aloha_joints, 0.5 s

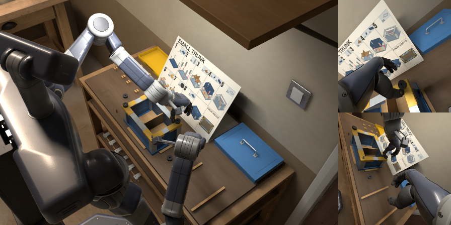R joints 52 38 -56 123 50 -99 -3, 412 -148 218, 0 0 -100, 77 63 0, 34, tips 15 22 124, 23 71 126, 7 72 125, -10 40 66, -21 39 59. L joints 18 101 -122 93 56 -54 96, 542 60 140, 0 1 -100, -100 -3 0, 58, tips 16 -7 125, 24 -80 125, 6 -80 125, -10 -40 66, -21 -39 60. Torso joints 652. Base. Camera -33 -646 1222, 38 53 -76, 81 -59 0
[0.308, 1.759, -2.125, 1.622, 0.980, -0.945, 1.681, 0.61, 0.016, -0.007, 0.125, 0.024, -0.080, 0.125, 0.006, -0.080, 0.125, -0.010, -0.040, 0.066, -0.021, -0.039, 0.060, 0.900, 0.668, -0.970, 2.143, 0.870, -1.724, -0.051, 0.35, 0.015, 0.022, 0.124, 0.023, 0.071, 0.126, 0.007, 0.072, 0.125, -0.010, 0.040, 0.066, -0.021, 0.039, 0.059, 0.652, 0.000, 0.000, 0.000]

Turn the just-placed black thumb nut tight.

[0.255, 1.742, -2.123, 1.510, 1.039, -0.944, 1.636, 0.52, 0.015, -0.015, 0.124, 0.024, -0.080, 0.125, 0.006, -0.080, 0.125, -0.010, -0.040, 0.066, -0.021, -0.039, 0.060, 0.902, 0.667, -0.969, 2.143, 0.871, -1.724, -0.053, 0.36, 0.015, 0.022, 0.125, 0.024, 0.071, 0.126, 0.007, 0.072, 0.125, -0.010, 0.040, 0.065, -0.022, 0.039, 0.059, 0.652, 0.000, 0.000, 0.000]
